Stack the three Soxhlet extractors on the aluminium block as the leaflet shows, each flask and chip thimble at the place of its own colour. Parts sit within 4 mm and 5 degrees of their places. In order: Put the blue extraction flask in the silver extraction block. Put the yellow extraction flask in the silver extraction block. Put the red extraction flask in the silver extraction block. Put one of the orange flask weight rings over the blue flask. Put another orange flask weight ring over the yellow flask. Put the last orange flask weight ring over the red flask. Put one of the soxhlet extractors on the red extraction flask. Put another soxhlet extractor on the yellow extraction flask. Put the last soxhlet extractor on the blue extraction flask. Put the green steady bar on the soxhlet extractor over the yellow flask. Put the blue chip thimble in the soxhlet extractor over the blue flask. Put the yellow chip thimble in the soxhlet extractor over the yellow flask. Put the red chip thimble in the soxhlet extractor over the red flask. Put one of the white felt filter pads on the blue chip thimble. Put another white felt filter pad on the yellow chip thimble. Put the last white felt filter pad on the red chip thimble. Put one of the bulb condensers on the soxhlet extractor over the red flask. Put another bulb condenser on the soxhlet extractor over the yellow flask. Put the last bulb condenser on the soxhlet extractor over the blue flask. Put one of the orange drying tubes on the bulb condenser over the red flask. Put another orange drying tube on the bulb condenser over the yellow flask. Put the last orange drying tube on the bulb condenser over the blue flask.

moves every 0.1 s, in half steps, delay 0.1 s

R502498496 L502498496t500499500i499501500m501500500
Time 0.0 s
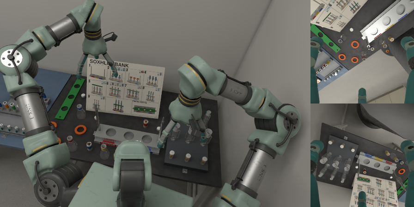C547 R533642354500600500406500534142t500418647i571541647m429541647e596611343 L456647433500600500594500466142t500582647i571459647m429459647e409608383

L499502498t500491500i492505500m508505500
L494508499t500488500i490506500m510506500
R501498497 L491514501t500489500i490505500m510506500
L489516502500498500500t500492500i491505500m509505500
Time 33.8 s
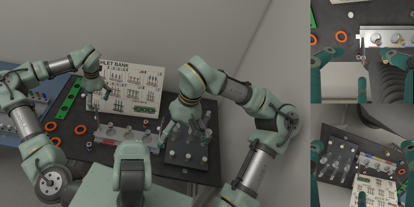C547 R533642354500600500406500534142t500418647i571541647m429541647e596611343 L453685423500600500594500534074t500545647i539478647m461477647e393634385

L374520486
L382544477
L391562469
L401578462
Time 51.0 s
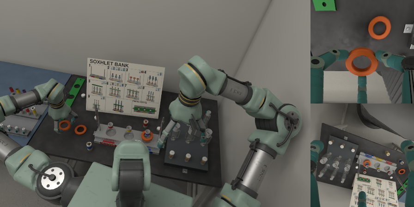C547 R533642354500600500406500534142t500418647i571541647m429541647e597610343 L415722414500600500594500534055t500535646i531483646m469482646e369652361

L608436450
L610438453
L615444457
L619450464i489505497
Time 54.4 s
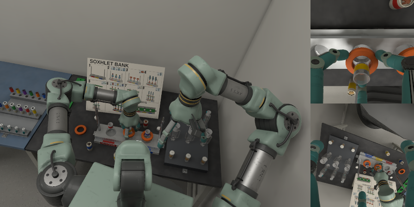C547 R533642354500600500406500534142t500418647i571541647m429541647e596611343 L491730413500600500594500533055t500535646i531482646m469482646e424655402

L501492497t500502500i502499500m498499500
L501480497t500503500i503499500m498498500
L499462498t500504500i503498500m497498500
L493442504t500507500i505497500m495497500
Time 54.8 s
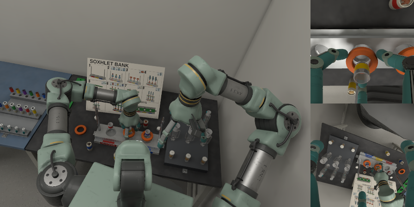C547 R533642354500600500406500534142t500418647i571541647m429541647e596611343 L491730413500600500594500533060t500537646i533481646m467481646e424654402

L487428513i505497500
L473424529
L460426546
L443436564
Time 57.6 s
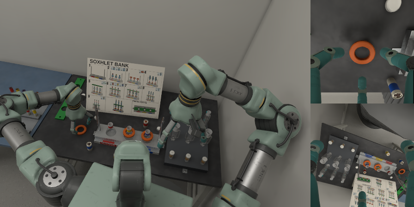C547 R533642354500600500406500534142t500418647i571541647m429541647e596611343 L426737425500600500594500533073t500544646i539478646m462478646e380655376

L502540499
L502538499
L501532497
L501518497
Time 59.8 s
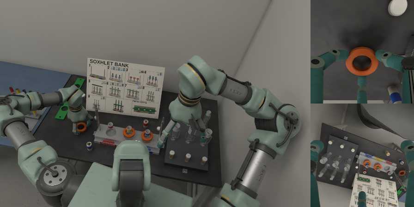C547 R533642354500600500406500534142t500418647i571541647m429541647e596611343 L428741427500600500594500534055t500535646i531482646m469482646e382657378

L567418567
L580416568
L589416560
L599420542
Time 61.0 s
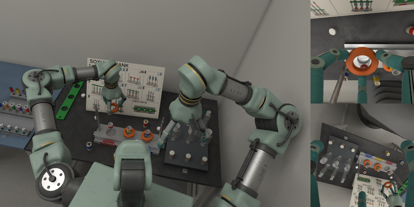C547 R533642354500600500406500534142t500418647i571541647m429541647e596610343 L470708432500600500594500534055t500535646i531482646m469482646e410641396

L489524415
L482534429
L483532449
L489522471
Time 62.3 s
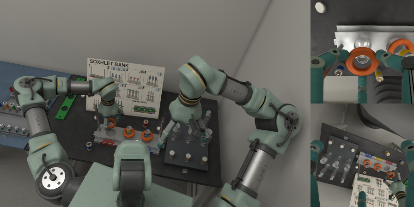C547 R533642354500600500406500534142t500418647i571541647m429541647e596611343 L467719417500600500594500534055t500535646i531482646m469482646e403647393

L501546497
L501546497
L501542497
L501526497
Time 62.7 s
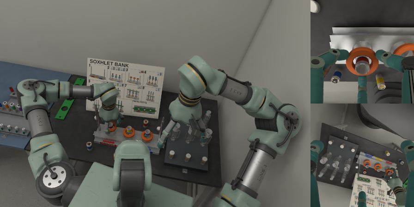C547 R533642354500600500406500534142t500418647i571541647m429541647e596611343 L468727417500600500594500534055t500535646i531482646m469482646e403651394

hold
Lt500490497m511509496
hold
hold
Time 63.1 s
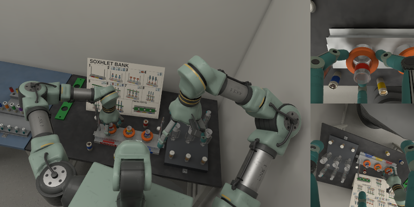C547 R533642354500600500406500534142t500418647i571541647m429541647e596610343 L468730417500600500594500534055t500535646i531482646m469483646e404653394

Lt500492498i492505498m508506498
Lt500497499i497502499m503502499
Lt500501500i501500500m499500500
L501494497
L502480499t500502500i501499500m499499500
L504464500500502500500t500503500i502498500m498499500
L516442507500508500500t500508500i507496500m493496500
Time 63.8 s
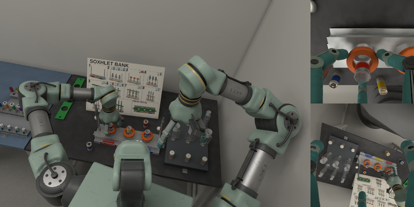C547 R533643354500600500406500534142t500418647i571541647m429541647e596611343 L468729417500600500594500533060t500538646i532481646m467482646e403653394

L527428516500514500500t500513500i512493500m488493500
L538424535500520500500t500511500
L543428551500524500500
L529444562500524500500i503498500
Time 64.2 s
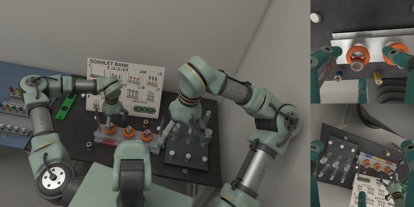C547 R533642354500600500406500534142t500418647i571541647m429541647e596610343 L472717421500600500597500525084t500550646i543475646m456476646e407647395

L510458569500524500500t500501500m499499500
L478476575500524500500
L454486578502526499500
L430496569503528501500
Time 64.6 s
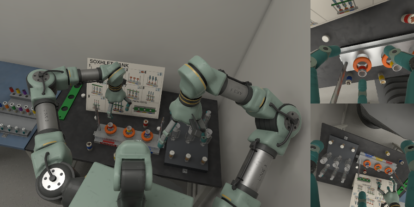C547 R534643354500600500406500534142t500418647i571541647m429541647e596610343 L473711434500600499599500510087t500552646i545474646m455475646e413642398

L413502557503528501500
L399504534503530501500
L391506518500530500500
L405504502500522500500
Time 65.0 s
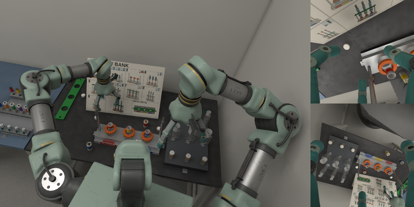C547 R533642354500600500406500534142t500418647i571541647m429541647e596610343 L457712444500600500600500493088t500552646i545474646m455474646e408642396

L428504493500512500500
L460502492
L484500493501502502500
hold
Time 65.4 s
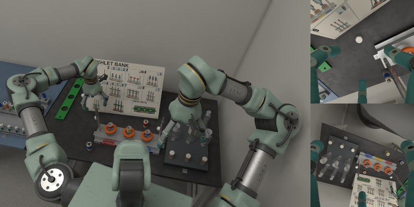C547 R533642354500600500406500534142t500418647i571541647m429541647e596611343 L445713443500600500599500485088t500552646i545474646m455474646e399643391

hold
hold
L501496497
B500506500
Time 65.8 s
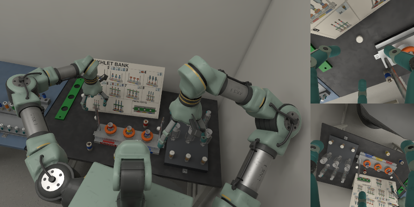C547 R533643354500600500406500534142t500418647i571541647m429541647e596611343 L445713443500600500599500485088t500552646i545474646m455474646e399643391

B501517500
B503530499
B504541498
B504550498
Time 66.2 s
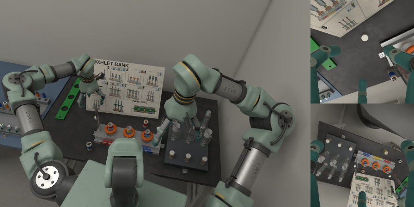C547 R527642357500600500406500534142t500418647i571541647m429541647e591611345 L439712446499600500599501485088t500552646i545474646m455474646e393643393

B504555499
B504557499
B504556499
B504552498
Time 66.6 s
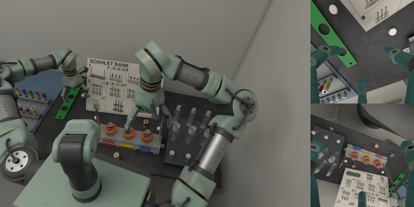C547 R504642368500600500406501535142t500418647i571541647m429541647e571610354 L417713457500600500599500484088t500552646i545474646m455474646e374643403

B504544499
B503535499
B502524499
B501512499
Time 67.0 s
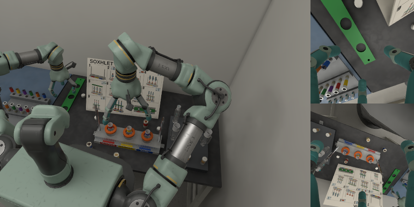C547 R490642374501600500406501535142t500418647i571541647m429541647e554611361 L402713464500600500599500484088t500552646i545474646m455474646e357643412

hold
hold
hold
hold
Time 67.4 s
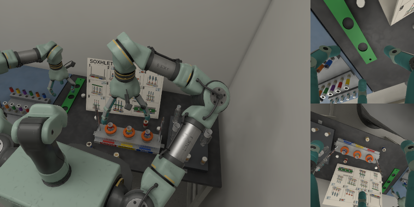C547 R489642375500600500406500535142t500418647i571541647m429541647e552611362 L401712465499600500599501484088t500552646i545474646m455474646e354643413

hold
hold
hold
hold
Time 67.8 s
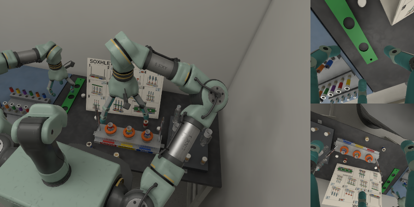C547 R487642375500600500406501535142t500418647i571541647m429541647e551610363 L400713465500600500599500484088t500552646i545474646m455474646e354643413

hold
hold
hold
R511508503500498500500t500502500i498499500m502499500
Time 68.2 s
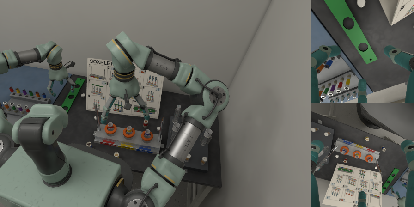C547 R488642375500600500406500535142t500418647i571541647m429541647e551611363 L401713465500600500599500484088t500552646i545474646m455474646e354643413

R526518508500496500500t500511500i491495500m509495500
R536526513500484500500t500512500i490494500m510494500
R539526513500472500500t500510499i491495499m509495499
R539528513500462500500t500507499i491495499m509495499
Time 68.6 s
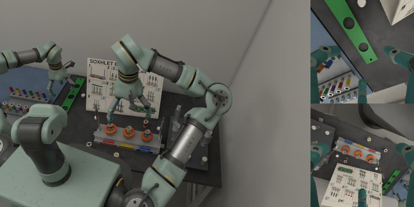C547 R492646377500600500405500530125t500429647i561535647m439535647e554613362 L400713465500600500599500484088t500552646i545474646m455474646e354643413

R539530513500456500500t500506500i490494500m510494500
R540530515501454502500t500505500i489494500m511494500
R542530514501454502500t500506500i489494500m511494500
R542530514502454499500t500507500i490494500m510494500
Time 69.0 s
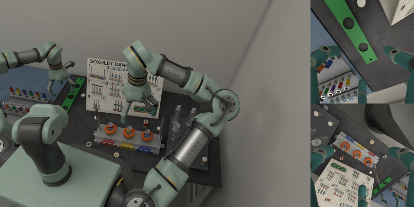C547 R499651380500600499400500504102t500437646i549529647m451529647e560616359 L401713465500600500599500484088t500552646i545474646m455474646e354643413

R542532514502454499500t500508500i490494500m510494500
R542532514500452500500t500509500i490494500m510494500
R543532516500454500500t500509500i490494500m510494500
R542530514500454500500t500509500i490494500m510494500
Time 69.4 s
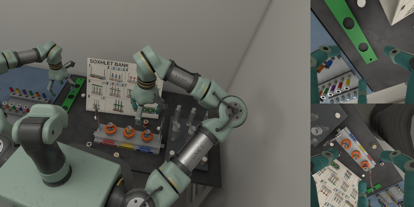C547 R506657383500600499403500475077t500447646i537522647m463522647e565619355 L401713465500600500599500484088t500552646i545474646m455474646e354643413

R540530515500454500500t500511500i491495500m509495500
R540530515500454500500t500512500i496497500m504497500
R541530517502454499500t500512500i497498500m503498500
R543532516502454499500t500502500
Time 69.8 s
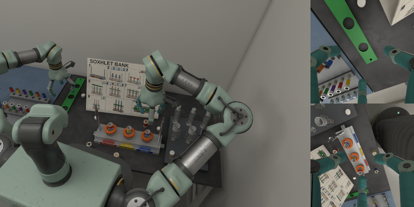C547 R513663387500600499414500450054t500461647i529516647m471516647e570621351 L401713465500600500599500484088t500552646i545474646m455474646e354643413

R541532517501452502500t500505499i489494497m511494497
R540532515500454500500t500503500i499500500m501500500
R540532515500454500500t500504500
R540532515502454499500i501500500m499500500
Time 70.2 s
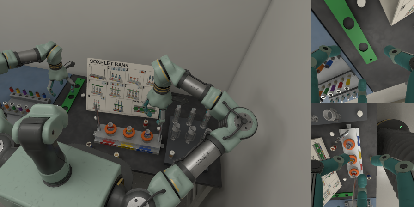C547 R520669390500600499431499427043t500467646i524514646m476514646e574624348 L401713465500600500599500484088t500552646i545474646m455474646e354643413

R539532518501454502500t500502500i502501500m498501500
R538532519501454502500
R538534519500454500500i502501501m498501501
R536534520502452499500
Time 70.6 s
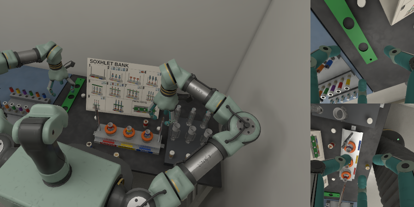C547 R527675394499600499454499411045t500469646i526515646m474515646e576627345 L401713465500600500599500484088t500552646i545474646m455474646e354643413

R535534518502452499500
R535534518502454499500
R534534521500454500500
R534536521500454500500
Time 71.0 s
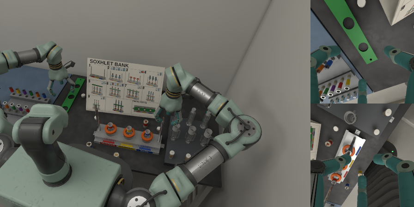C547 R533682397500600500481500402046t500469646i527515647m473515647e578629344 L401713465500600500599500484088t500552646i545474646m455474646e354643413

R533536522500454500500
R532538520502454499500
R531536523503454501500
R530536522503452501500
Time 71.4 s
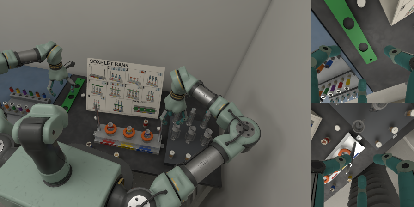C547 R538688401500600499506499400046t500469646i527515647m473515647e579632344 L401713465500600500599500484088t500552646i545474646m455474646e354643413

R530536522500454500500
R530538522500454500500
R528540523500454500500
R528540523502456499500
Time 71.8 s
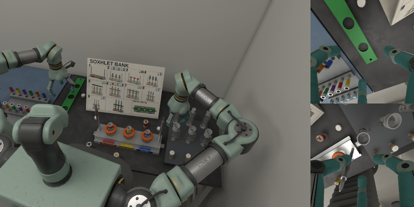C547 R544695406500600499537499407046t500469646i527515647m473515647e579635345 L401713465500600500599500484088t500552646i545474646m455474646e354643413

R525540522502462499500
R523542519502476499500
R519540516500488500500
R512528509
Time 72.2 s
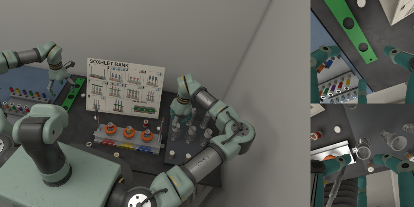C547 R548703410500600500555499417046t500469646i527515647m473515647e579638346 L401713465500600500599500484088t500552646i545474646m455474646e354643413

hold
hold
hold
hold
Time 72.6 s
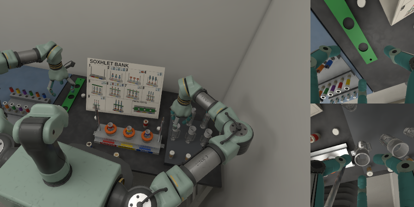C547 R549706411500600499556499417046t500469646i527515647m473515647e579640347 L401713465500600500599500484088t500552646i545474646m455474646e354643413

hold
R501496497
R501496494
hold
R500496496
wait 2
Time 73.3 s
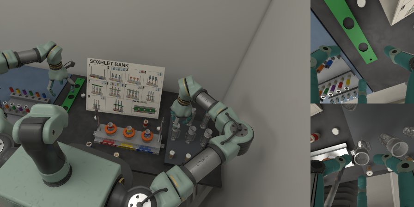C547 R549706411500600499556499417046t500469646i527515647m473515647e579640347 L401713465500600500599500484088t500552646i545474646m455474646e354643413

hold
R502506499
R503518501
R503534501
R500546500
R499546498
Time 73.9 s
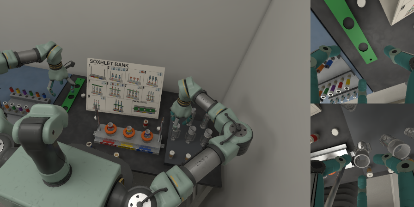C547 R550708411500600499556499417046t500469646i527515647m473515647e579642348 L401713465500600500599500484088t500552646i545474646m455474646e354643413

R501540497
R501524497
hold
hold
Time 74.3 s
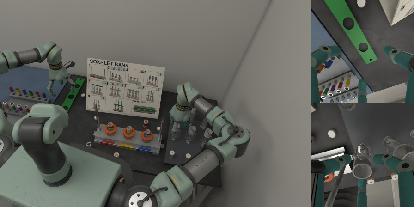C547 R550716411500600499556499417046t500469646i527515647m473515647e579646348 L401713465500600500599500484088t500552646i545474646m455474646e354643413

Rt500503500i496498500m504498500
Rt500511500i489494500m511494500
Rt500511501i489494500m511494500
Rt500508500i496498499m504498499
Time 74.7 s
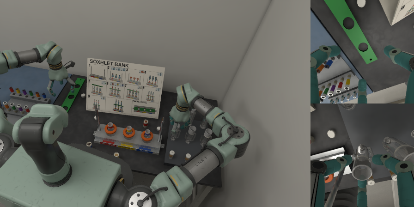C547 R550716411500600499556499417038t500473646i524513647m476513647e579646348 L401713465500600500599500484088t500552646i545474646m455474646e354643413

Rt500502498i495497497m504498497
Rt500505496i491494495m509495495
Rt500507496i488493494m511493494
Ri489494495m510494495
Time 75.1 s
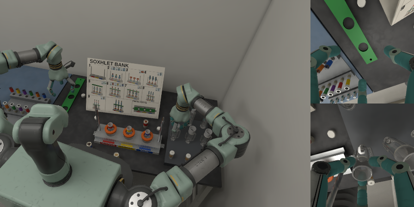C547 R550716411500600499556499417028t500477646i519511646m481511646e579646348 L401713465500600500599500484088t500552646i545474646m455474646e354643413

Rm510494496
Rm510495496
hold
Ri490494496
R501496497
R501482497
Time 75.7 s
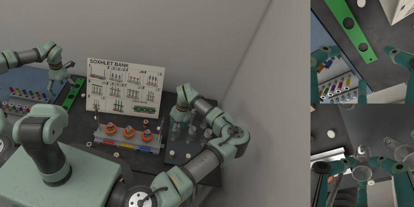C547 R550716411500600499556499417028t500478646i519511646m481511646e579646348 L401713465500600500599500484088t500552646i545474646m455474646e354643413

R501466497
R499448498
R497436499
R490418506
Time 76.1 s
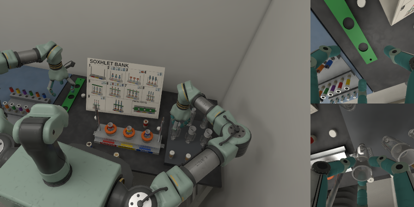C547 R550712411500600499556499417028t500478646i519511646m481511646e579644348 L401713465500600500599500484088t500552646i545474646m455474646e354643413

R480404513
R463394520
R448392525
R429398525
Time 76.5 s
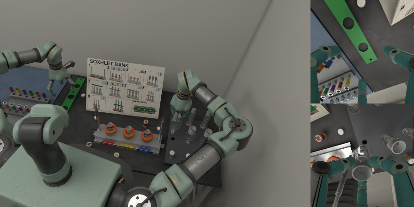C547 R547697414500600499556499417028t500478646i519511646m481511646e576635350 L401713465500600500599500484088t500552646i545474646m455474646e354643413

R415408522
R400424517
R391438514
R382456507
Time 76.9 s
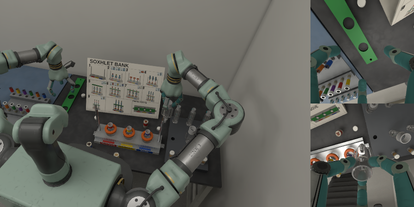C547 R533681418500600499556499417028t500478646i519511646m481511646e567625357 L401713465500600500599500484088t500552646i545474646m455474646e354643413

R379470502
R376486497
R375496493
R374510491
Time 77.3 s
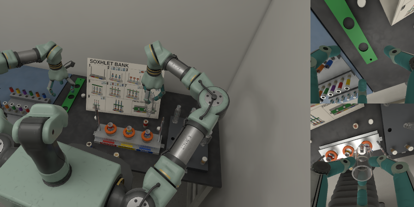C547 R512675420501600499556499417028t500478646i519511646m481511646e555620365 L400713465500600500599500484088t500552646i545474646m455474646e354643413

R375516488
R377524487m509494496e427528553
R379530488
R388536487
